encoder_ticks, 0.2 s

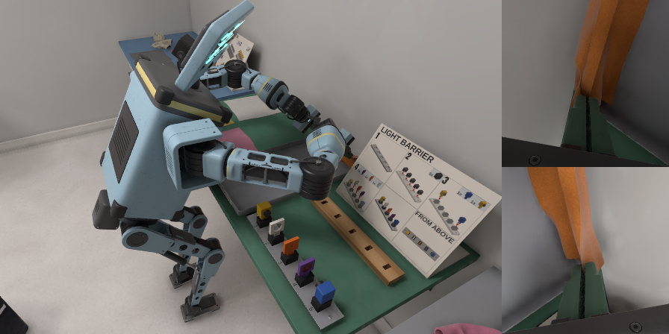R joints 117 47 -92 99 -131 62 -27, 676 -253 83, 68 -1 -74, 74 1 67, 2. L joints 125 2 -104 74 -128 69 -5, 678 -36 84, 69 1 -72, -72 0 -69, 2. Torso joints 350. Base. Camera -131 -988 830, 35 70 -62, 89 -45 0
3382,2579,998,3170,558,2759,1739,2,3465,2074,870,2894,596,2833,1989,2,350,0,0,2048

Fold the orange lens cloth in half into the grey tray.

3380,2594,996,3208,558,2783,1757,1,3470,2084,868,2936,611,2853,2007,1,348,0,0,2048
